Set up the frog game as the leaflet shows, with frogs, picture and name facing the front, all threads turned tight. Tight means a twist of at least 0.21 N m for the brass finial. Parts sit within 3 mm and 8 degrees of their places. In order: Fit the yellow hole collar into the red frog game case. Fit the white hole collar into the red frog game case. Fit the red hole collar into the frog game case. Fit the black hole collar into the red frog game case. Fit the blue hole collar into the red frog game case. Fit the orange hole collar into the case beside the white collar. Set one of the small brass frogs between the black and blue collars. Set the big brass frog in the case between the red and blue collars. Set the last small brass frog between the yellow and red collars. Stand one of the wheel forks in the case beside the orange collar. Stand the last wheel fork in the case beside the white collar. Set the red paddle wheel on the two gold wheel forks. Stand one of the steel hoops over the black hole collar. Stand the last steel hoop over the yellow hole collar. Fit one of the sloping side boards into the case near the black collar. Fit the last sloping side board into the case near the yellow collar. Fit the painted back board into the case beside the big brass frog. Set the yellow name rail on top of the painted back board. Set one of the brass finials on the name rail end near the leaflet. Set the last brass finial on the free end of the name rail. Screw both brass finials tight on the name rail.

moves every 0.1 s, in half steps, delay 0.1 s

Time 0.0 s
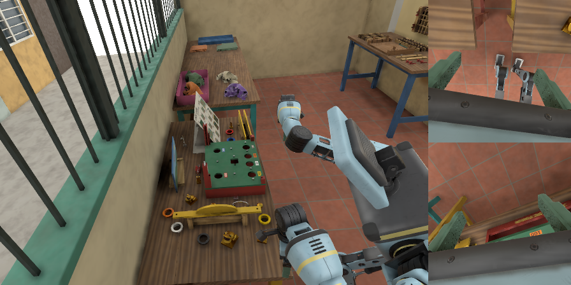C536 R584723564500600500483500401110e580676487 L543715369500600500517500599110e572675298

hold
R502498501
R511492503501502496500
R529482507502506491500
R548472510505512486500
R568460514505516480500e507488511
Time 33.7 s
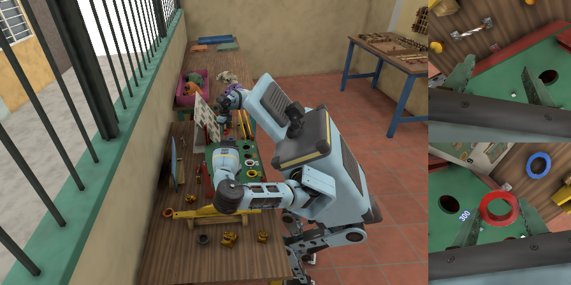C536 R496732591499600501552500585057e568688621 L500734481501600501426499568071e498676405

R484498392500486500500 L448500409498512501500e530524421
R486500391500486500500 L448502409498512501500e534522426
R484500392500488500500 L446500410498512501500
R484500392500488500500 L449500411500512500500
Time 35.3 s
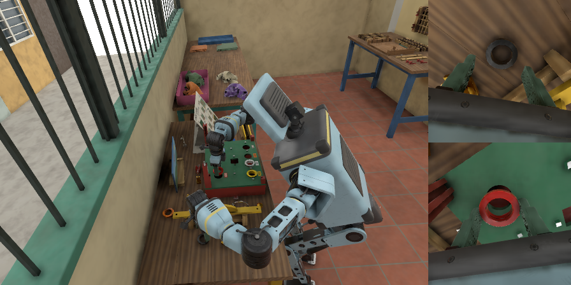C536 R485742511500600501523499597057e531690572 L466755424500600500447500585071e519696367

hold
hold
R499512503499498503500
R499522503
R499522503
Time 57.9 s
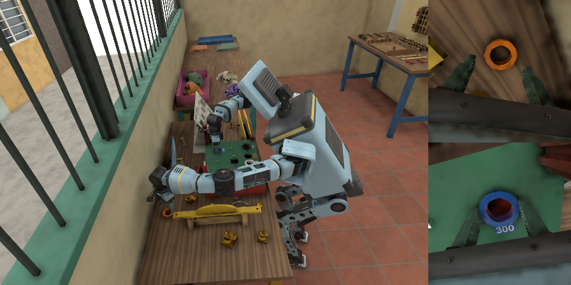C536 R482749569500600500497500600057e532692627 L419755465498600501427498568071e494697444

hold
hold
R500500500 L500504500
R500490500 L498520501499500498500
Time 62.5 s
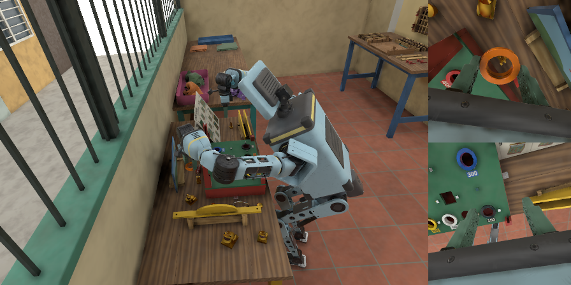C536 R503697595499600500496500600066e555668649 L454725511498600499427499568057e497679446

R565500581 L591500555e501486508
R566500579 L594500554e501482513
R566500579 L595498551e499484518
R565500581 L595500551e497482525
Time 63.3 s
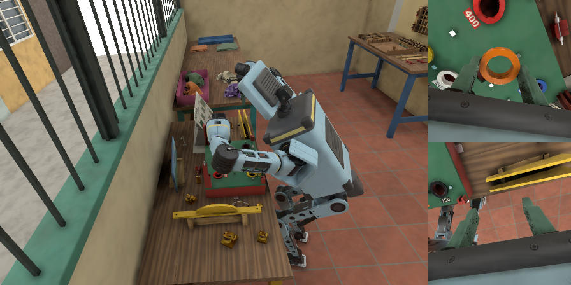C536 R531697630500600500496500600066e587677673 L495725534498600499427499568057e496670458

R541500552e565500516 L593498552e499474559
R528498536e547498508 L595500551e499476565
R514500518e523500503 L593510550e502478571
L586522549e505482574
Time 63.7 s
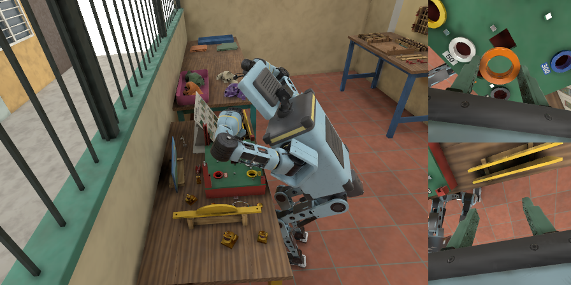C536 R539697639500600500496500600066e597677675 L514725543499600499427499568057e496666469

R500500500 L565546536e499502564
R500500500 L542568522e492520547
L519566509e490524528
L505548502e490524513
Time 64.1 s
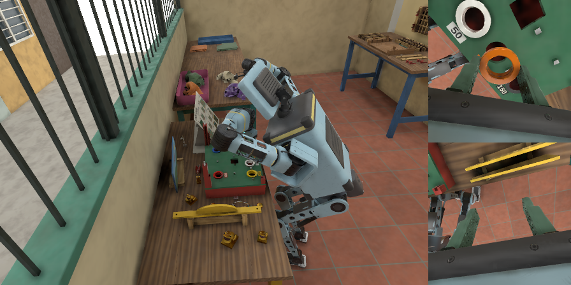C536 R540697640500600500496500600066e597678675 L529737551499600499427500568057e496667484

L500526500e494510502
hold
hold
hold
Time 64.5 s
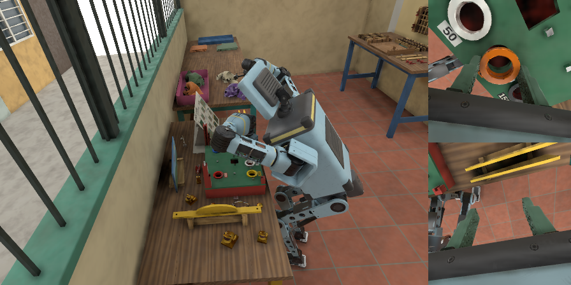C536 R540697640500600500496500600066e597677675 L529742551499600500427500568057e495669485

L500510500
L502522499501500497500
L502524499
L500518500
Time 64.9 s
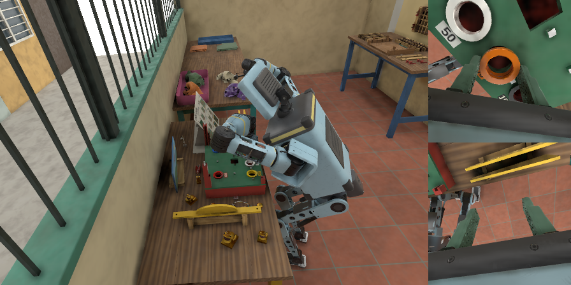C536 R540697640500600500496500600066e597677675 L529744551500600500427500569057e494670485

L500514500
L500514500
L500514500
L500514500
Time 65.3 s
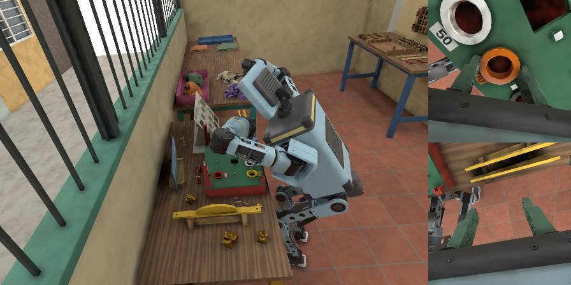C536 R540697640500600500496500600066e597677675 L529748551500600500427500568057e494672486

hold
L500506500
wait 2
L500504500
L500502500500500500510
hold
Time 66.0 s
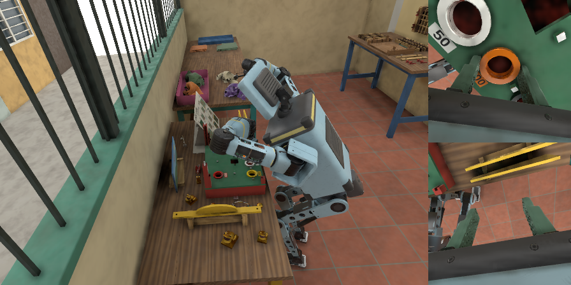C536 R540697640500600500496500600066e597677675 L529749551500600500427500568057e493673486

hold
hold
L500496500
L500472500
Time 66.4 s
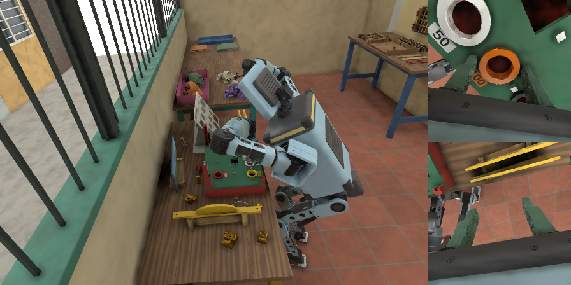C536 R540697640500600500497500600066e597677675 L529749551500600500427500568067e493673486

L497444499
L492420497e515460474
L481410491502500499489e517460463
L456426477501500497500
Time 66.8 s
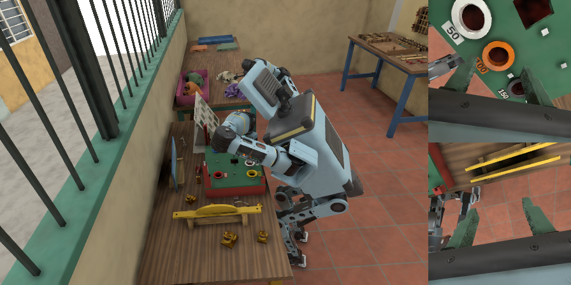C536 R540697640500600500496500600066e597678675 L527733550500600501427499568061e496666480

L428454463503500497500
L411480455505498496500
L407494455505498496500
L407500455503500497500
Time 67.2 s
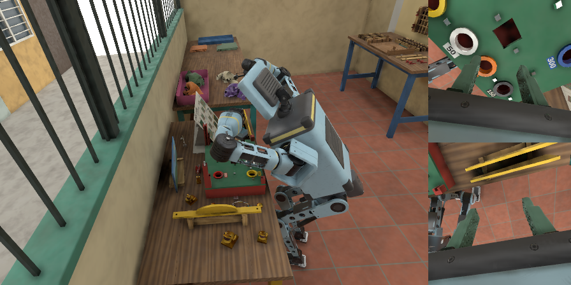C536 R540697640500600500496500600066e597678675 L509726542503600504426500568056e495670463

L407502455503500497500e503526440
L406502453503500497500e505524446
L406500453503500497500e505524455
L406502453503500497500e505522461
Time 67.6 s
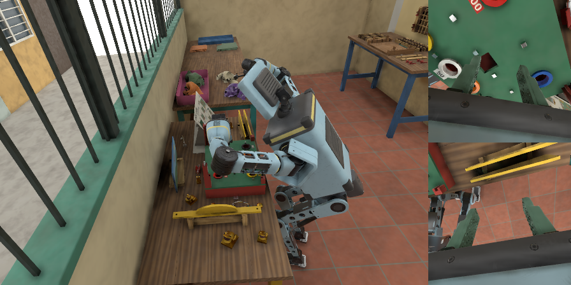C536 R540697640500600500496500600066e597677675 L492726533506600507427500568056e496675454

L408502452505500496500
L409500449505500496500
L412500446505500496500
L419500437505498496500
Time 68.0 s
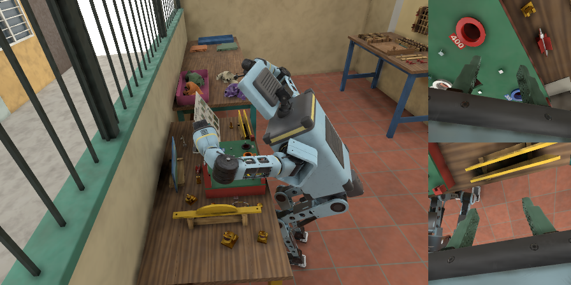C536 R540697640500600500496500600066e597677675 L469726521510599511427500568056e496681445

L427500429507498495500
L436500421508500494500e514512466
L445500415508500494500
L452502412508498492500
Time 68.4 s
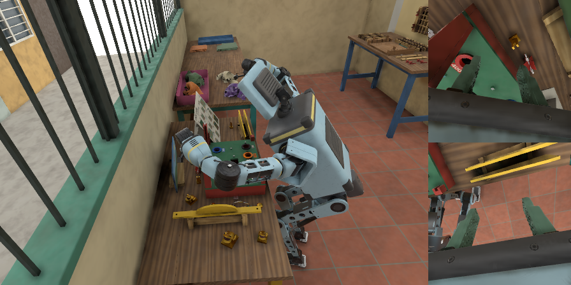C536 R540697640500600500496500600066e597678675 L455726504515597517426500568056e499684439

L458510411510498492500
L467538423508500494500
L477566440505500496500
L487584469
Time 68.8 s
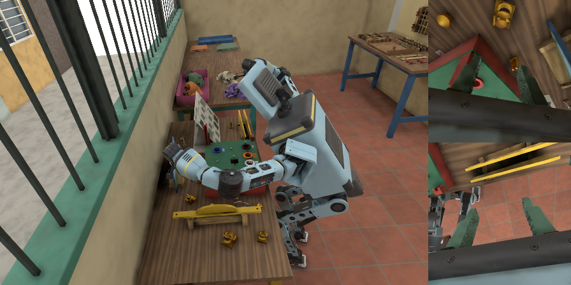C536 R540697640500600500496500600066e597677675 L448732488520595522426500567056e500689434

L495586489e502528490
L500570500500500500500e502520495
L500548500e501512497
L500526500e498506501
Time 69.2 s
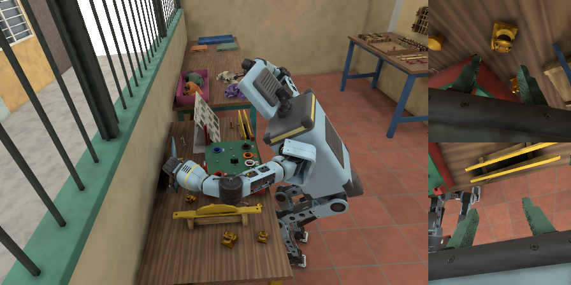C536 R540697640500600500496500600066e597677675 L446748486521595523426500567056e501695432

Le498506501
hold
hold
L501520502
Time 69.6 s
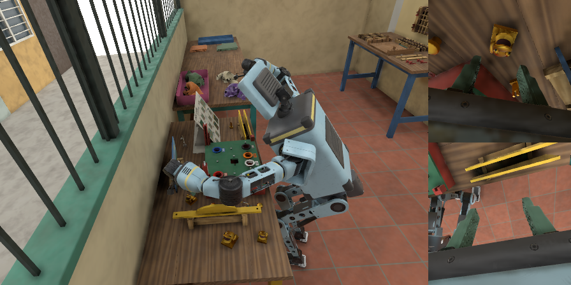C536 R540697640500600500497500600066e597677675 L446750486520595523426500567056e501696432

L500538504
L499550503
L500552500
L500546500
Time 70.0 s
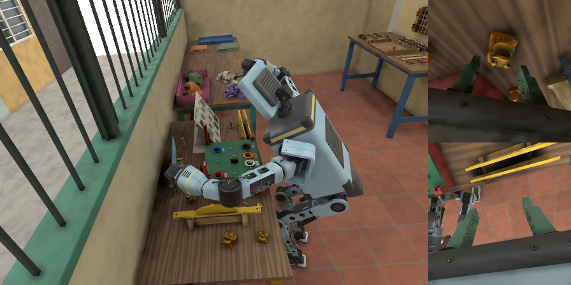C536 R540697640500600500496500600066e597677675 L446759486520595523426500567056e500699432

L500534500
L500526500
L500522500
L500512500
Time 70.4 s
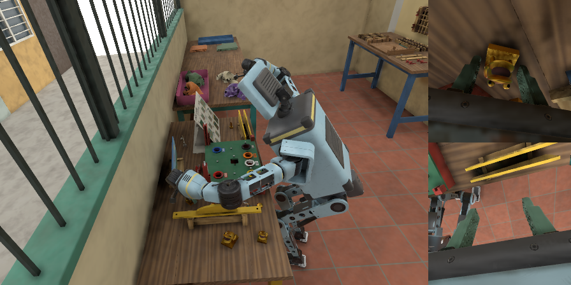C536 R540697640500600500496500600066e597677675 L446766486520595523426500567056e500702433

L500504500
hold
L500500500500500500460
L500500500500500500460
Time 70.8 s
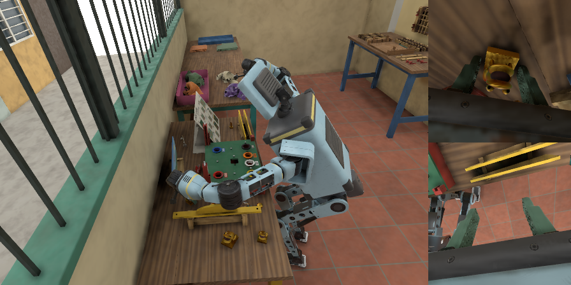C536 R540697640500600500496500600066e597677675 L446767486520595523426500567048e500703433

L500500500500500500460
L500500500500500500490
L500488500500500500490
L500466500500500500490e503480497
L500446500
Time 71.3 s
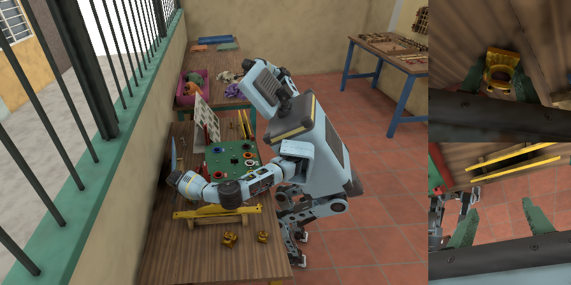C536 R540697640501600500496500600066e597678675 L446766486521595523426500567042e500701432

L500434500
L498438501
L498452501
L500470500
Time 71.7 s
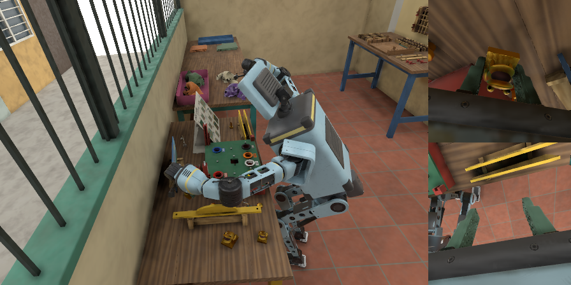C536 R540697640500600500496500600066e597678675 L446754486520595523426500567042e500698432

L500486500
hold
hold
hold
L500472500500492500500
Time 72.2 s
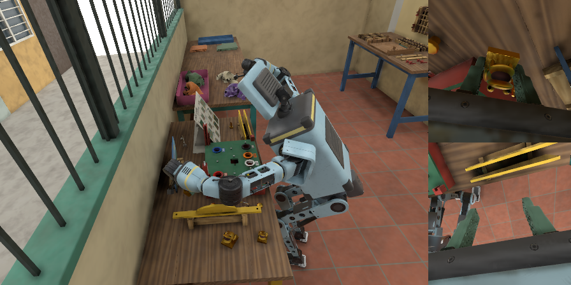C536 R540697640500600500496500600066e597678675 L446750486520595523426500567042e500696432

L499440503500480500500
L499416503500472500500
L499408507502466499500e512460493
L498418516502464499500
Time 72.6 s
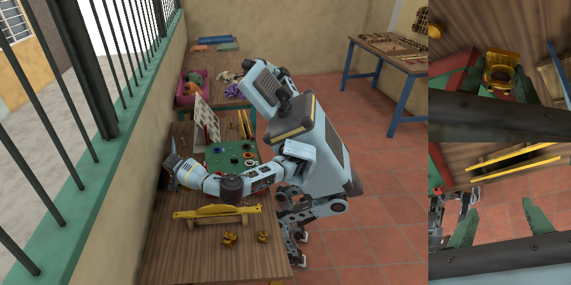C536 R540697640501600500496500600066e597678675 L446740486517595525418500557042e502693431

L498436527500464500500
L501462539500464500500
L501480549500464500500
L501492554500464500500
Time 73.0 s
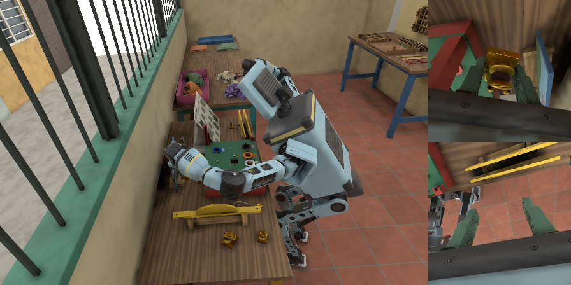C536 R540697640501600500496500600066e597678675 L446725493509595530404500529042e502686432

L501496558500464500500
L501498558500464500500
L503498558500464500500
L503498558501464502500
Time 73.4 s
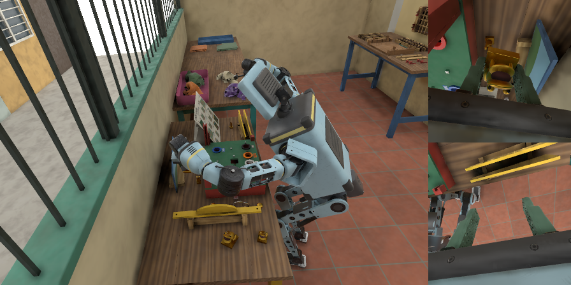C536 R540697640501600500496500600066e597678675 L446725506501595531400500502042e500684436

L503498558501464502500e492482523
L503498558502464499500e490482528
L504498557502462499500e492482527
L513500555500464500500
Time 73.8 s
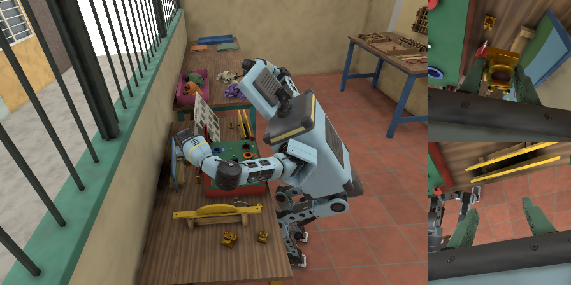C536 R540697640500600500496500600066e597678675 L447725517493595530402500478042e499682440

L521498556500464500500
L533500558500464500500
L544498558500464500500
L555496559500464500500
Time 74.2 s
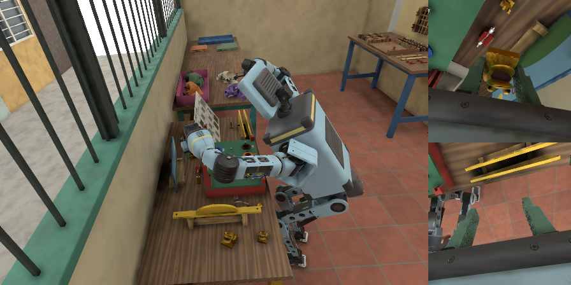C536 R540697640501600500496500600066e597678675 L453725531484595527414500449042e497677448

L566498559500462500500
L572498558500462500500e502460545
L577498559500464500500
L579498560502464499500e497474560
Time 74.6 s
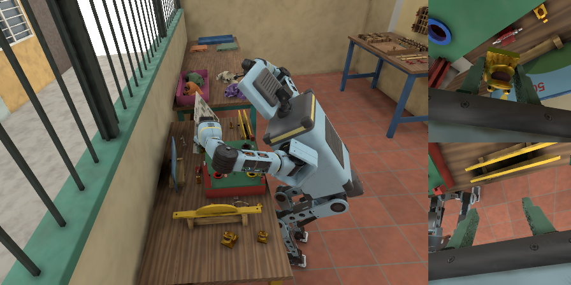C536 R540697640501600500496500600066e597677675 L467725544477595521431499427042e497669458

L579498558502464499500e492490564
L579498558500464500500e499482574
L579498558500462500500e506474580
L579498558499462498500e503488585
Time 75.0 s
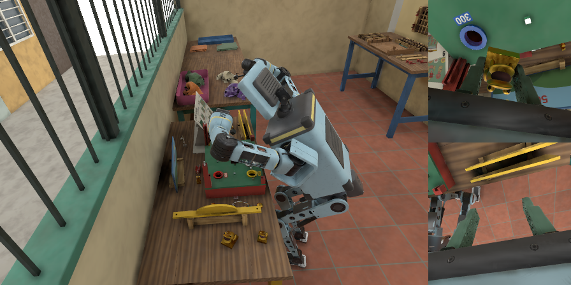C536 R539697640501600500496500600066e597678675 L482725555473595515450500413042e496666469

L576502557499464498500e505496589
L567516550500464500500
L556530539503464501500
L537548526502464499500
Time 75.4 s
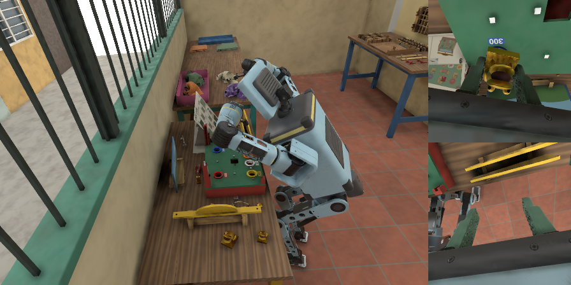C536 R540697640501600500496500600066e597677675 L500727568469595506480500402042e498664492

L521560515500468500500
L509556505500476500500
L504544500500484500500
L502522499500492500500
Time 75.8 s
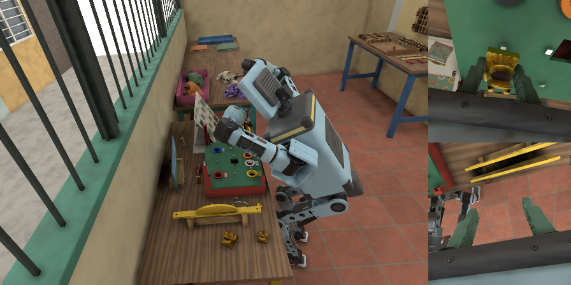C536 R540697640501600500496500600066e597677675 L504739571469595500501500400042e498668500

L500506500
hold
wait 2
L503508497500498500500
L504518494
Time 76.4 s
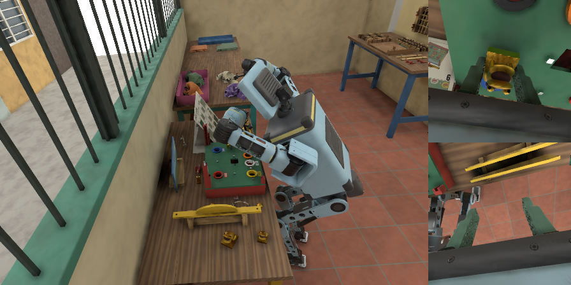C536 R540697640500600500496500600066e597677675 L504741571469595499503500400042e498669500

L502520495
L499516498
L500514500
L501512502
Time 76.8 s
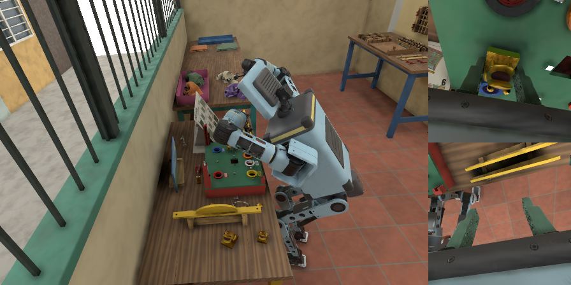C536 R540697640500600500496500600066e597677675 L505746570469595499504500400042e497671501

L502514499
L500512500e502500504
hold
hold
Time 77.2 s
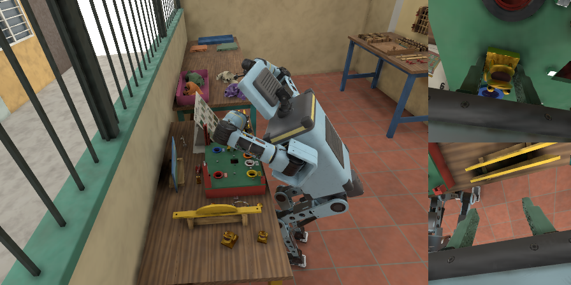C536 R540697640500600500496500600066e597678675 L505747570469595499504500400042e497671501

hold
L500504500
L500502500500500500510
L500502500500500500509
hold
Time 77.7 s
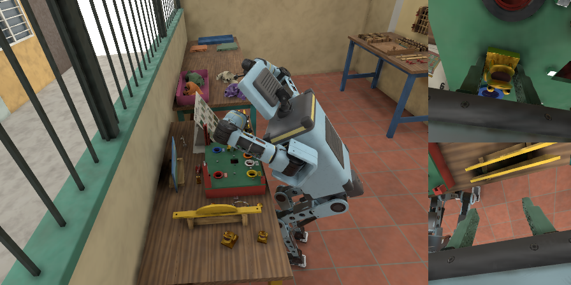C536 R540697640500600500496500600066e597678675 L505747570469595499504500400052e498671501

hold
L502494499
L500472500
L499444498
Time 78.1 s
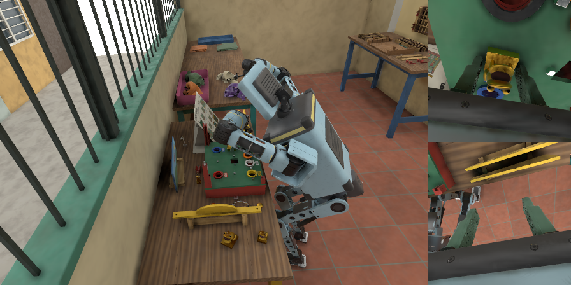C536 R540697640500600500496500600066e597678675 L505745570469595499504500400051e498670501

L498418496
L500406489500498500500
L499426457501492497500e497482451
L495454422500484496518e483500423
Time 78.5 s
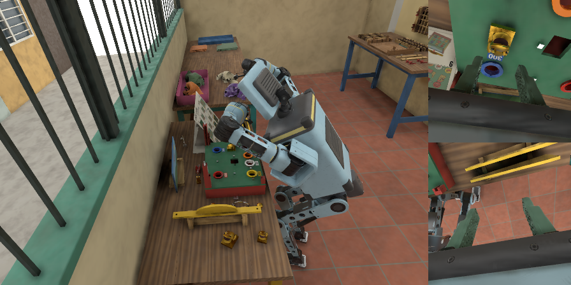C536 R540697640500600500496500600066e597678675 L505729568469595499505501400051e500664497

L493480401500480494500e485502407
L494496394500480494500
L496502393501480493500
L495502391501478493500
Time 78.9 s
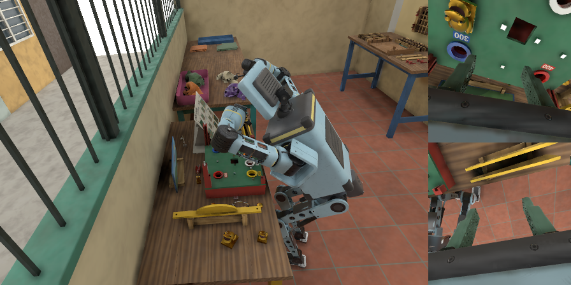C536 R540697640500600500496500600066e597678675 L503725544474596496521501402069e497664472

L495502391501478493500e505526394
L496502393500480494500e507538393
L496502393500480494500
L494502394501478493500
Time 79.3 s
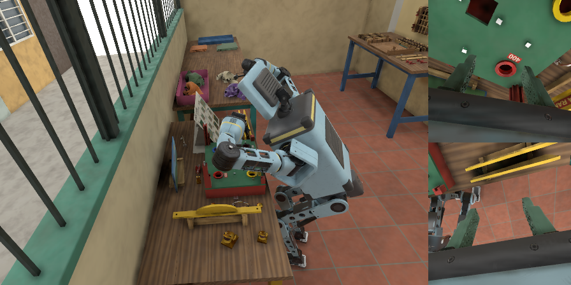C536 R540697640500600500497500600066e597678675 L502725520479598493536501407069e499671448

L494502394501478493500
L496502393501480493500
L496500393501480493500
L494500394502480495500e570540403
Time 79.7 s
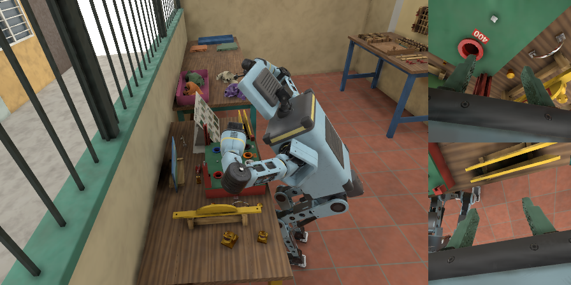C536 R540697640500600500496500600066e597678675 L501725500485599493549501413069e506677430

L495500396502480495500
L495500396504478494500
L494502394504478494500
L494502394502480495500
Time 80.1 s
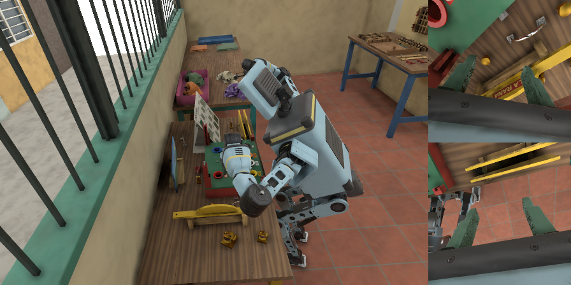C536 R540697640500600500496500600066e597677675 L500725477490599494562501422069e523688410

L493500396502480495500
L493500396503480497500
L492500395503480497500
Re500500500 L494500394505478496500e571528477
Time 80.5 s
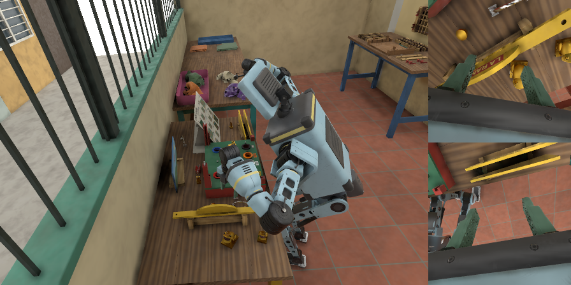C536 R540697640500600500496500600066e597677675 L498725451495600496574501433069e545702397

L493500396505478496500e566516481
Re502498499 L494506398503480497500e564502486
L494530409503482497500e565494490
Re500502500 L494556424501486497500e562482491
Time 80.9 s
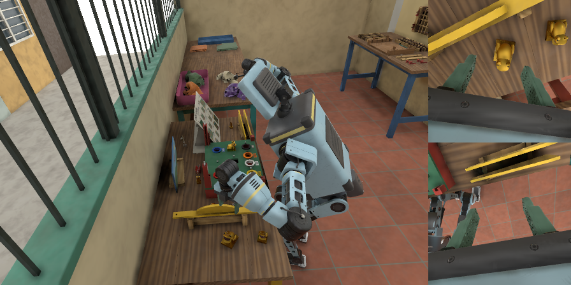C536 R540697640500600500497500600066e598677675 L497727432498600499583501444069e556704394

L494574455500492500500e550480494
L499582481500496500500
L498570496
L500550500
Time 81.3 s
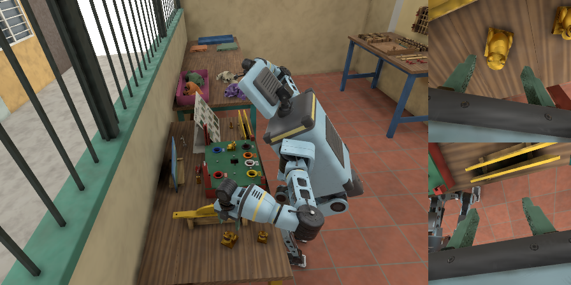C536 R540697640501600500496500600066e598677675 L497744423500600500586500449069e567700393

L499526503
hold
hold
hold
L498522501
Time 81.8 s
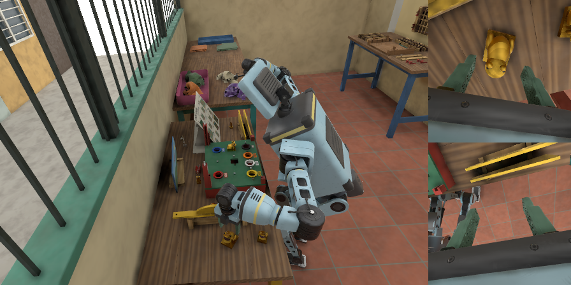C536 R540697640500600500496500600066e598677675 L497747423499600500586500449069e568700393

L496546502
L498560501
L500564500e498504501
L500556500
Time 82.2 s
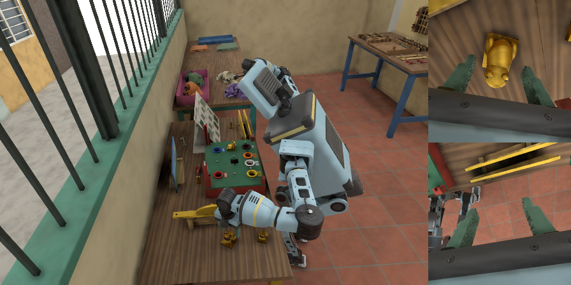C536 R540697640500600500496500600066e598677675 L496758424500600500586500449069e567700393

L500544500
L500536500
L500528500
L500514500
